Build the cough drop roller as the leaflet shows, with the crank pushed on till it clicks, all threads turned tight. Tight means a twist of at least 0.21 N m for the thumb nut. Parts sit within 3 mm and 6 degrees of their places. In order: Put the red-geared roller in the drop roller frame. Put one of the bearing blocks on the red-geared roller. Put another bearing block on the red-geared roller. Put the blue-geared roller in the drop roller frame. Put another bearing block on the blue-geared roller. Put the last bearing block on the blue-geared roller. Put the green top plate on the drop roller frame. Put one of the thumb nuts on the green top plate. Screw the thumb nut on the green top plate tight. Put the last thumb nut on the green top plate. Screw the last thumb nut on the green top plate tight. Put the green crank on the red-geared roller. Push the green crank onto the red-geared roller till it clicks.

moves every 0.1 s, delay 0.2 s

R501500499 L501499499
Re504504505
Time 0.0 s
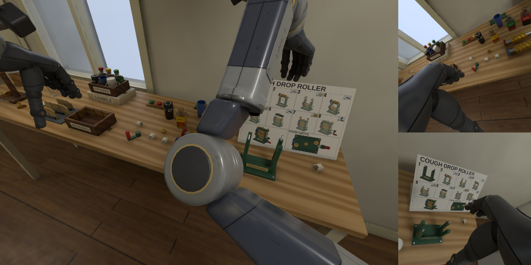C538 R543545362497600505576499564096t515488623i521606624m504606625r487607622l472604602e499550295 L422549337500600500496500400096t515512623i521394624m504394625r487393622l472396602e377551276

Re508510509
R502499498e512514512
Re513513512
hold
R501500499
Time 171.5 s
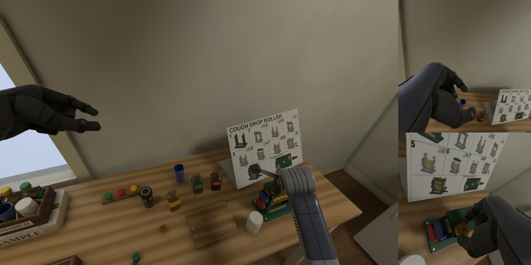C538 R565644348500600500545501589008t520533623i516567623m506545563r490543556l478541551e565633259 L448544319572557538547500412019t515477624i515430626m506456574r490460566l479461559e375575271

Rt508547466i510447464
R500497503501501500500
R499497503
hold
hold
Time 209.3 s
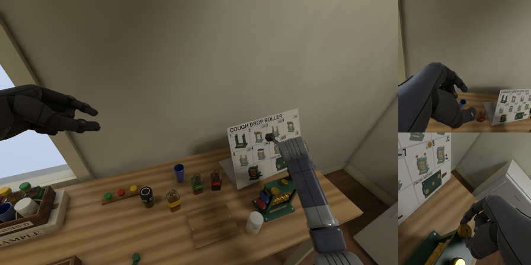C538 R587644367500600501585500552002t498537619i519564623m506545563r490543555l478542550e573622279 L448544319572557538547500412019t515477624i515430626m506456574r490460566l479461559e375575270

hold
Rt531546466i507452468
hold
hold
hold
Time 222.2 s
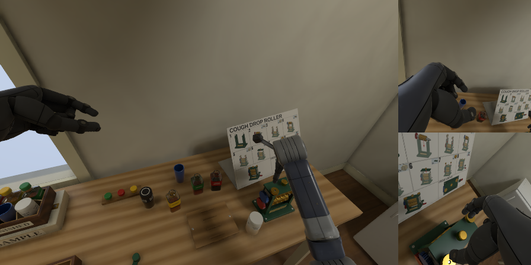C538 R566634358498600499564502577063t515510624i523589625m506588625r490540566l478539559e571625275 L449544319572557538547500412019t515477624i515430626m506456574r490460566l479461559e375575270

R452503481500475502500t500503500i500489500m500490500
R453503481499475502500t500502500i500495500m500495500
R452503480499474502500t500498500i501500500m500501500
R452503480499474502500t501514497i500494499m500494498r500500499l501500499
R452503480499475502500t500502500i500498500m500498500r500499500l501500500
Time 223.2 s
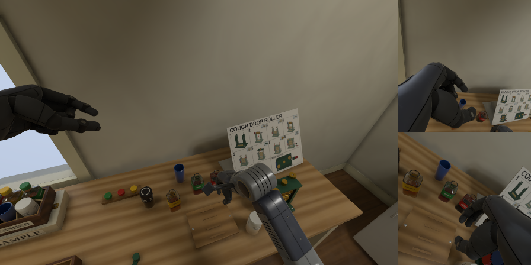C538 R509638335496600492465506594034t515523624i524572625m506572625r490540566l479539560e564631268 L449544319572557538547500412019t515477624i515430626m506456574r490460566l479461559e375575271

R454514481499474502500
R455518482499475502500
R456521482500474502500
R457523482500474502500t500499500
R458524482499475503500
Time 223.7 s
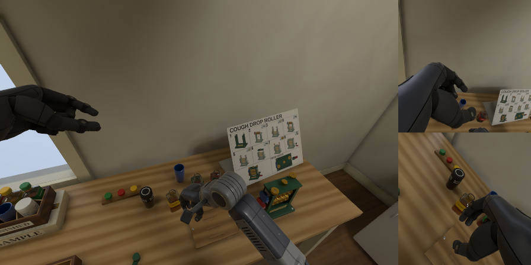C538 R486647327498599490428505569036t515521624i523573626m506572625r490540566l479539560e560630271 L449544319572557538547500412019t515477624i515430626m506456574r490460566l479461559e375575271

R458524483499475503500
R457524483500475502500e487489522
R457524483500475502500
R458524483500475502500
R459523483500475502500
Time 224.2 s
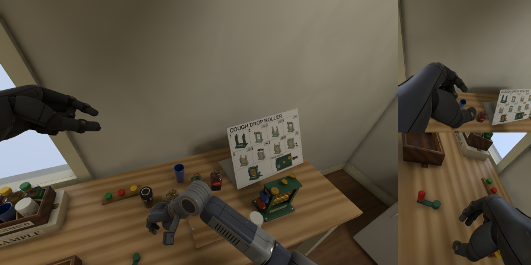C538 R459662316501599488402503522037t515521624i523573626m506572625r490540566l479539560e553625282 L449544319572557538547500412019t515477624i515430626m506456574r490460566l479461559e375575271

R462521484500477503500
R470516488500483502500
R480511492500488502500
R490505496500494502500
R498501498500498501500
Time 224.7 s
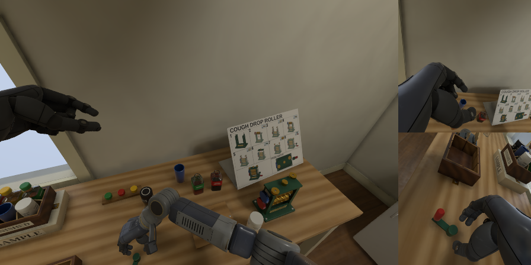C538 R443671309502599488401501487037t515521624i523573626m506572625r490540566l479539560e538618289 L449544319572557538547500412019t515477624i515430626m506456574r490460566l479461559e376575271

hold
hold
hold
hold
hold
hold
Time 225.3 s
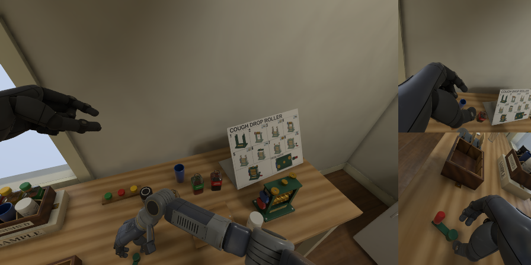C538 R442671309502599488401500487037t515521624i523573626m506572625r490540566l479539560e537618289 L449544319572557538547500412019t515477624i515430626m506456574r490460566l479461559e375575271

R502499499
hold
hold
hold
R500509498500501500500
R499519498
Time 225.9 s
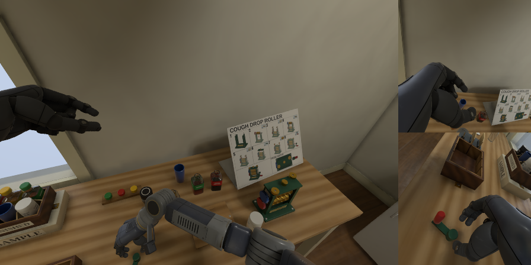C538 R442671309502599488401500487037t515521624i523573626m506572625r490540566l479539560e537618289 L449544319573557538547500412019t515477624i515430626m506456574r490460566l479461559e375575271

R500521497
R501518497
R501513497
R501508498
R502504499
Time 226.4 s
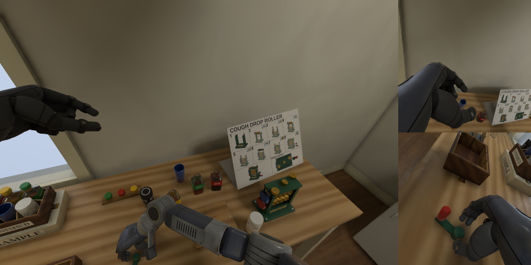C538 R442681309502599488401500488037t515521624i523573626m506572625r490540566l479539560e535619287 L449544319573557538547500412019t515477624i515430626m506456574r490460566l479461559e376575271

hold
R501499499
hold
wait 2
Rt500508500i500491500m500492500
Rt500506499i500497499m500498499r500500499l500500499
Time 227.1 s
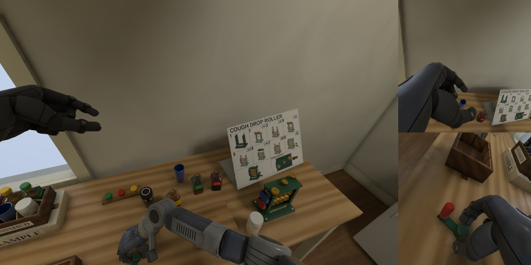C538 R442682308502599488401500488037t515521624i523573626m506572625r490540566l479539560e535620287 L449544319573557538547500412019t515477624i515430626m506456574r490460566l479461559e375575271

Rt502525493i499487497m500489496r500500497l500500498
Rt500503500i500495500m500496500r500500499l501500500
Rt499495502i501501501m500498502r500500501
Rt501514496i499493498m500494498r500501500l501500500
Rt505538482i497482493m499484492r500500497l500500497
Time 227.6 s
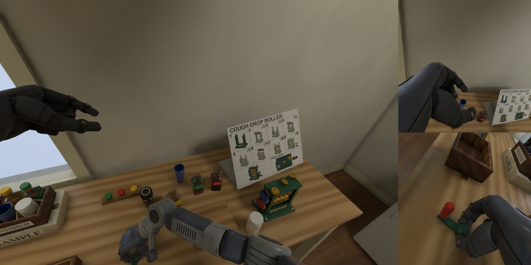C538 R442682308502599488401500488021t515529624i524565625m506565625r490540566l479539559e535620287 L449544319573557538547500412019t515477624i515430626m506456574r490460566l479461559e375575271

Rt508552465i496471487m498474485
R501497499t508547469r500500497
R501493499t507544472r500500497l501501498
R501487499t505540476i496473488m498475486l501501498
R501482500t504535481i497478491m498479490r500500497l500501498
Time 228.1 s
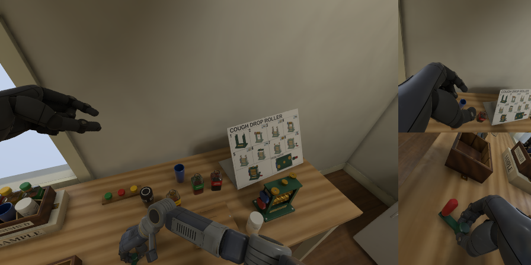C538 R442680308502599488401500488013t516536622i524564625m507564625r490540561l479540555e535620287 L449544319573557538547500412019t515477624i515430626m506456574r490460566l479461559e376575271

R500480501t503529486i497482493m499483492l500500498
R500482500t502522491i497486495m500487494r500501497l500500498e501494508
R501487499t501514495i497490497m501492497l500501498
Rt499510497i498492498m500494498r500501498l500501498
R501498499t499509497i498493498m501495498
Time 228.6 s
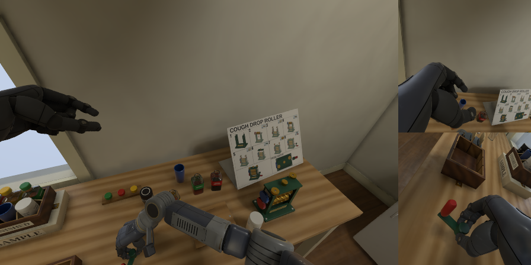C538 R442672309502599488401500488014t516535623i525564625m505563624r490541558l479541552e537618289 L449544319573557538547500412019t515477624i515430626m506456574r490460566l479461559e375575271

Rt500511497i498491497m501493497r499501499l500501499
Rt501514495i498490496m500492496
Rt502521492i497487496m500489495r499502499 B500498501
Rt502525490i497486495m500488495 B500494504
Rt503529487i497484494m500486493 B499488507
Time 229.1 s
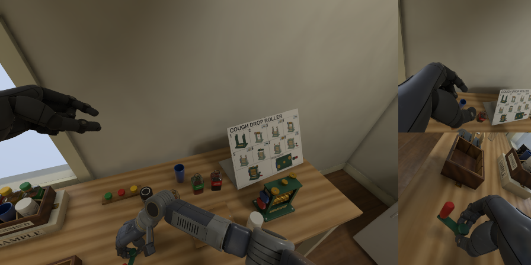C538 R442672309502599488401500488015t515534623i524563625m506563624r490543556l478542551e537618289 L449544319573557538547500412019t515477624i515430626m506456574r490460566l479461559e376575271

R502499499500500500500 B498481511
Rt503526488m500486493 B498474515
R503498498t502524490i497485495m500487494 B498469519
Rt502522491i497486495m500488494 B498463522
Rt501519493i497487496m500489495 B498458525
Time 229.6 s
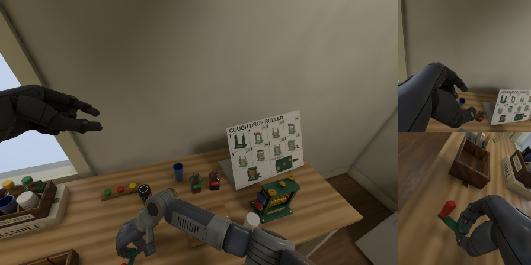C538 R442672309502599488401500488014t515535623i525563625m506563624r490543556l478542551e536618289 L449544319572557538547500412019t515477624i515430626m506456574r490460566l479461559e374575272

Rt501517494i497488496m500491496 B498453529
Rt501516494i497489496 B498448532
Rt501515495i497490496 B498443534
Rt501514496m500492497 B497440536
Rt501517494i498488496m500491496 B497437538
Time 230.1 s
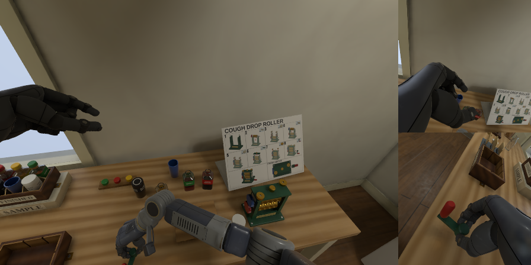C538 R442672309502599488401501488015t515534623i524564625m506563624r490543556l478542551e535618289 L449544319573557538547500412019t515477624i515430626m506456574r490460566l479461559e374575273

Rt502521492i498487496m500490496 B497434539
B498432541
Rt502522491m500489495 B498430542
Rt502521492 B498429543
B497429543
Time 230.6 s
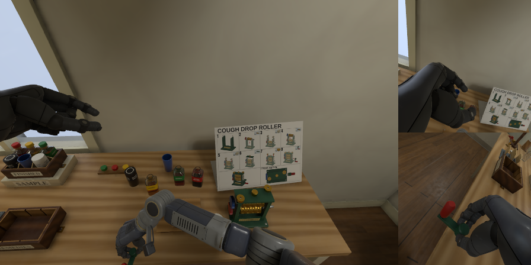C538 R442672309502599488401501488014t515534623i524563625m505563624r490543556l478542551e537618290 L449544319573557538547500412019t515477624i515430626m506456574r490460566l479461559e376575271

Rt501520492 B497429543
Rt501519493m501490496 B497429542
Rt501517494i497488496 B498431541
B498433540
Rt501516494i497489496m500491496 B498435539
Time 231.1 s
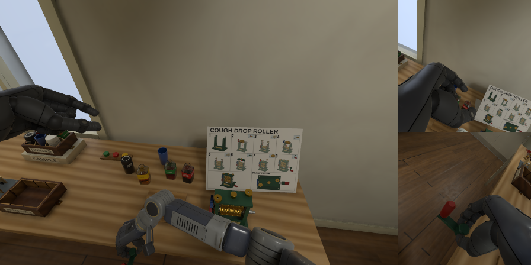C538 R442672309502599488401500488015t515534623i524563625m506563625r490543556l478542551e534618290 L449544319572557538547500412019t515477624i515430626m506456574r490460566l479461559e372575274

Rm500492496 B497438538
Rt501515495i498490497 B497442535
Rt502518493i498488496m500491496 B497446532
Rt502521492i498487496m500490496 B498450530
Rt502522492i498487495 B498455527
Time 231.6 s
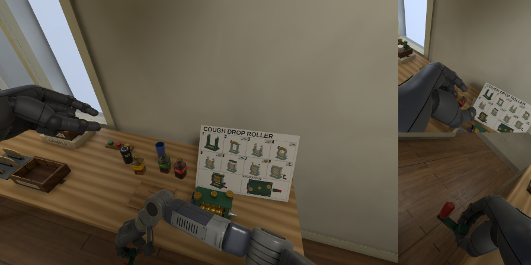C538 R441672309502599488401500488015t515533623i524563625m506563624r490543556l478542551e536618290 L448544319572557538547500412019t515477624i515430626m506456574r490460566l479461559e375575271

Rt502522491i497486495m500489495 B498460524
Rt502522492 B498466521
Rt502521492i497487495 B498472517
Rt503520492m500490495 B499478513
Rt503519493i498488496m500490496 B499484510
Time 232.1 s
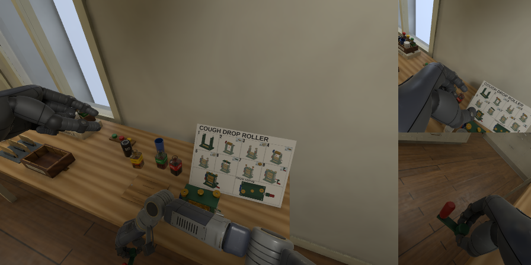C538 R441672309502599488401500488015t515533623i524563625m506563625r490543556l478542551e535618290 L448544319572557538547500412019t515477624i515430626m506456574r490460566l479461559e374575271

Rt502518494m500491496 B499490506
hold
Rt502517494i497489496
Rm500492496
Rt502516494
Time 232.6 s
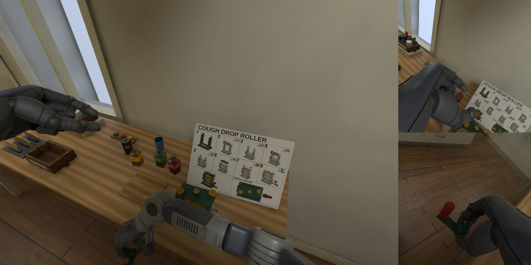C538 R442672309502599488401500488015t515533623i524563625m506563624r490543556l478542551e536618290 L449544319572557538547500412019t515477624i515430626m506456574r490460566l479461559e375575271

Rt502518494m500491496
Rt502520493i497487496m499490496
Rt503523491i497486495m499489495
hold
hold
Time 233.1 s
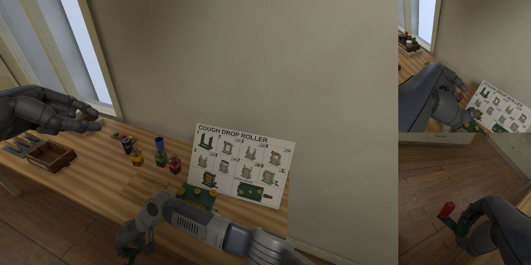C538 R442672309502599488401500488015t515534623i523563625m505563624r490543556l478542551e537618289 L449544319572557538547500412019t515477624i515430626m506456574r490460566l479461559e375575271

R501494496496505498500t502521492
R502489492491510497500
R502484489487515496500
R503482487484518494500
R503481486482519494500t501520493i498486495m501490496
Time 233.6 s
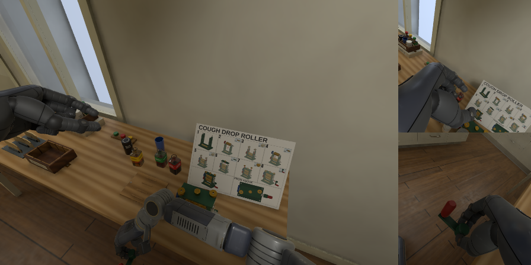C538 R442667305504596472400505505014t516534623i523564625m505563624r490543556l478542551e537618289 L449544319573557538547500412019t515477624i515430626m506456574r490460566l479461559e376575271

R503481485482519494500
R503481485482520493500t501519493
R504481485482520493500t501518493i498487495m500491496
R504481485482519494500t501517494i498488496
R506482486482519494500t501516494m500492496
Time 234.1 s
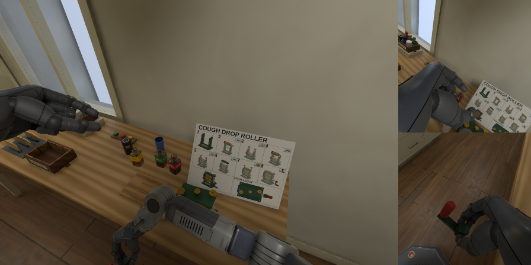C538 R443657297499582443408522534015t515534623i524563625m506563625r490543556l478542551e539620287 L449544319573557538547500412019t515477624i515430626m506456574r490460566l479461559e376575271

R512488492482519493500t501517494m500491496
R519494500481519493500
R524498504481519493500t502519493i497487495e516507492
R527500507481518493500t502520493m500490496
R528502508481518493500
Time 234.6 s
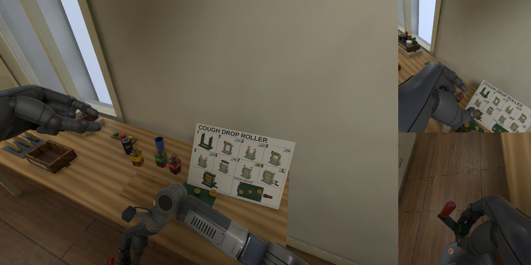C538 R450651294483559421429548552015t515533623i524563625m505563624r490543556l478542551e545624282 L449544319573557538547500412019t515477624i515430626m506456574r490460566l479461559e376575271

R528502507481518493500t502521492i498486495
R529502506481517493500
R529502506481517493500
R528502506481517493500
R528501506481517493500
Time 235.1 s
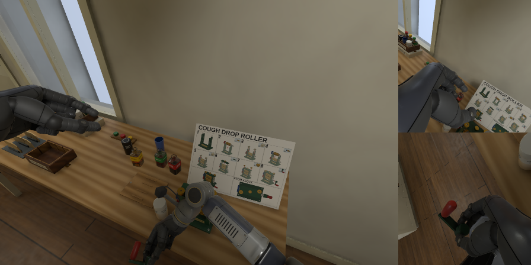C538 R465651298459532414456575549014t515534623i524563625m505563624r490543556l478542551e553629274 L449544319573557538547500412019t515477624i515430626m506456574r490460566l479461559e375575271

R529501506481517493500t501520492
R529501505480517493500
R529501505480517493500
R529501505480517494500
R528501504480516494500
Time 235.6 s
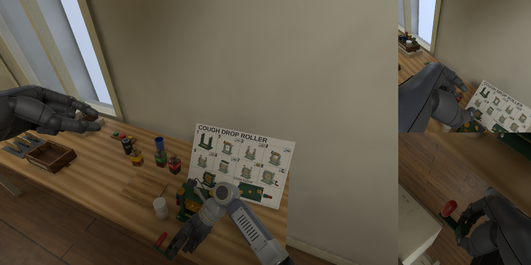C538 R481651303432506427483596524014t515534623i524563625m505563624r490543556l478542551e557633265 L449544319573557538547500412019t515477624i515430626m506456574r490460566l479461559e375575271

R528501504480516493500
R528502505480516493500
R528503506480516494500
R526504508479515494500
R524505509479515494500
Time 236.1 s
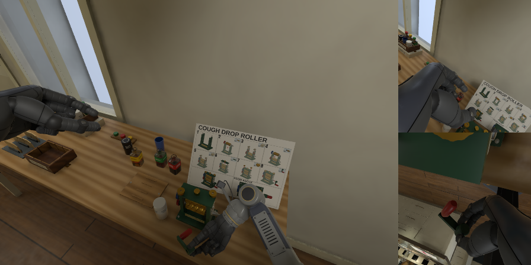C538 R494652307413493451496600492014t515534623i524563625m505563624r490543556l478542551e558635258 L449544319573557538547500412019t515477624i515430626m506456574r490460566l479461559e375575271

R523507512479515494500
R522509513479515494500
R521508513478515494500
R521508513478514495500e508497507
R522509514478514495500t500519493
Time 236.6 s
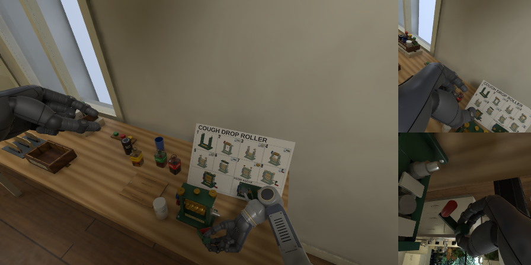C538 R506656315402489482499588452014t515534623i524563625m505563624r490543556l478542551e559634259 L449544319573557538547500412019t515477624i515430626m506456574r490460566l479461559e375575271

R521509514478514495500
R521508514478514496500
R521508514478514496500
R521507514477514495500t501518493
R520507514477514495500
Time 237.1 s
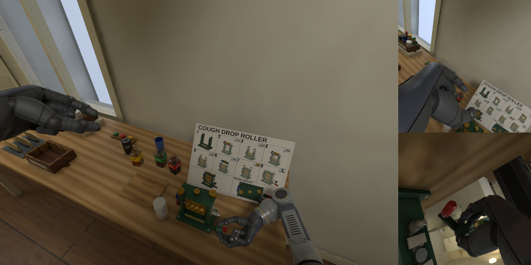C538 R518662325401498516486556419014t514534623i524563625m505563625r490543556l478542551e563632263 L449544319572557538547500412019t515477624i515430626m506456574r490460566l479461559e375575271

R518508515478514495500
R514509515479513496500
R502510514485510497500
R492510512491506498500
R492506507496503499500
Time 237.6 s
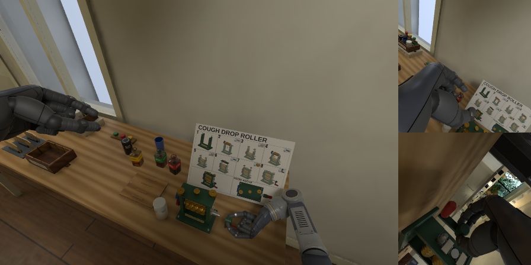C538 R524668334408515535469526408014t514533623i524563625m505563624r490543556l478542551e565630269 L448544319572557538547500412019t515477624i515430626m506456574r490460566l479461559e375575270

hold
hold
hold
hold
hold
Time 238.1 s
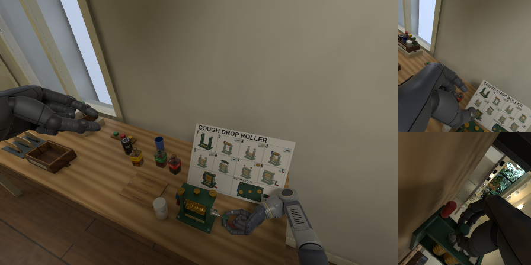C538 R523669336408516536468524408014t514534623i524563625m505563624r490543556l478542551e564629271 L448544319572557538547500412019t515477624i515430626m506456574r490460566l479461559e375575271

R499501500500499502500
R498501501500499504500
R498501501501499504500
R499501501501499503500
hold
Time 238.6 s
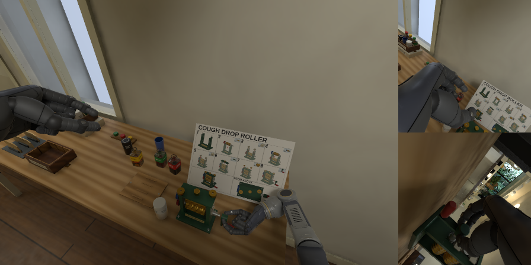C538 R522670336407511535468523408014t514533623i524563625m505563624r490543556l478542551e565628274 L449544319572557538547500412019t515477624i515430626m506456574r490460566l479461559e375575270

R500499499
hold
hold
R500499499
R499499500
R498499500500499501500
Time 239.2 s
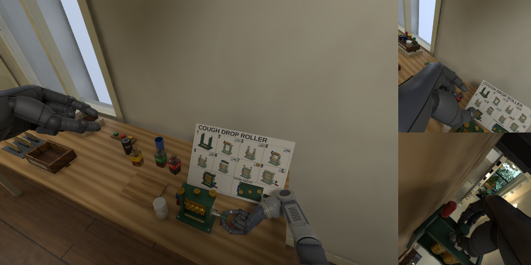C538 R522670337407510535468523408014t514533623i524563625m505563624r490543556l478542551e565627275 L449544319572557538547500412019t515477624i515430626m506456574r490460566l479461559e375575270

R498499500
R498499500
hold
R499500499
R498500500
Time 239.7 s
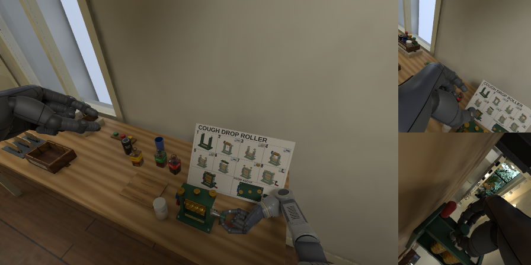C538 R520669337406510534469523408014t514533623i524563625m505563624r490543556l478542551e564627276 L449544319572557538547500412019t515477624i515430626m506456574r490460566l479461559e375575270

R498499500
R498499500
hold
hold
hold
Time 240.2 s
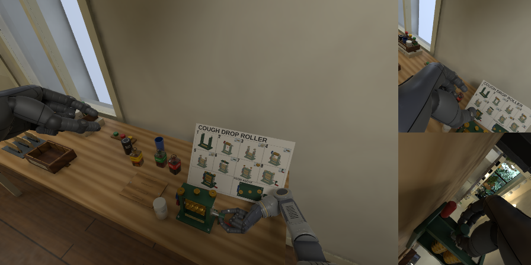C538 R519670338406510534469523408014t514533623i524563625m505563624r490543556l478542551e564627276 L449544319572557538547500412019t515477624i515430626m506456574r490460566l479461559e375575270

R497499500t504531486i496480491m500484492
R493499502t506539479i496475488m500480489
R491499503t506540478m500479489
R491499504t506541477m499480489
R488500505t505541477m498481490
R485499506t506538480i497476489
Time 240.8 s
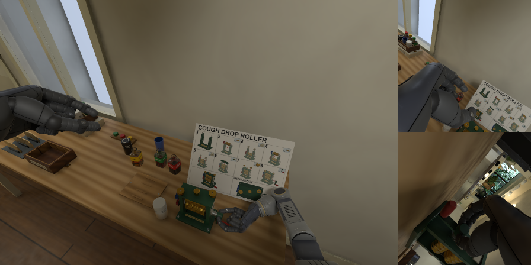C538 R517670339406510534469522408013t514534623i523562624m505562624r490543556l478542551e562626278 L448544319572558538547500412019t515477624i515430626m506456574r490460566l479461559e374575271

Rt507537479i498480492m503484492
hold
Rt507539478m501482492
R489501504
Rt506536481i496478492m500485493
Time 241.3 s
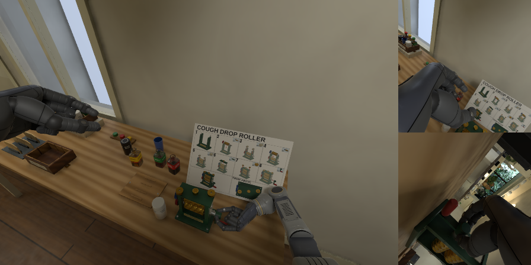C538 R515669340406509533469522407012t515535622i525565625m505561623r490543556l478542551e561626279 L448544319572558538547500412019t515477624i515430626m506456574r490460566l479461559e374576271

R486503505501501499500t505535481i496479492
R482503507t505533483i496480493m499486494
R483502506
Rt506533483i496479492m500485494
Rt504524490i497484495m500492499
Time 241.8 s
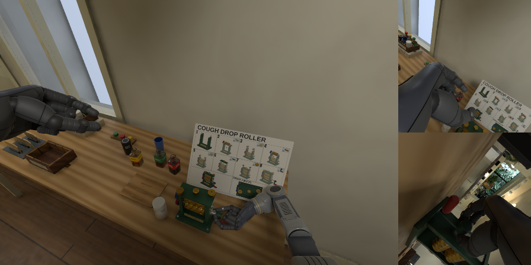C538 R512669342406509534469523408004t514540621i524562624m505556620r490543556l478542551e560625280 L448544320572558538547500412019t515477624i515430626m506456574r490460566l479461559e374576271

Rt504522490m500493499
R495503500t504521491i498485495m500494499
R501503498t504518493i498487496m500496500
R509503495t503514495i499490497m501498500
R515503492t503510496i499491497m501500500
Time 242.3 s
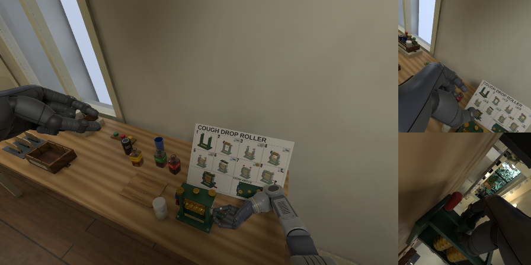C538 R513669341406509534469523408005t514539622i524562625m505555622r490543556l478542551e561626279 L448544319572557538547500412019t515477624i515430626m506456574r490460566l479461559e375575271

R519503490t502506498i499493498m501502500
R518503490t501503499i499495499m500502501
Rt501502500i499499500m500501501
R503500497t501502500i500499500m500500501
Rt500498501i500501500m500501500r500500501 L498500499
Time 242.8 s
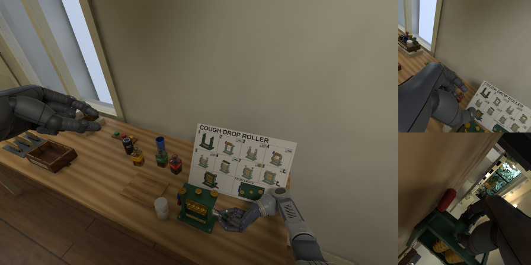C538 R519669338407510534468523408004t515539622i523558624m506558624r490543556l478542551e564627276 L449544319572557538547500412019t515477624i515430626m506456574r490460566l479461559e375575271

Rt500493502i501502501m501502501r500498507l501498506
Rt500492502
Rt500495501
R500499499r500500502
R499499499r500500502l500500502
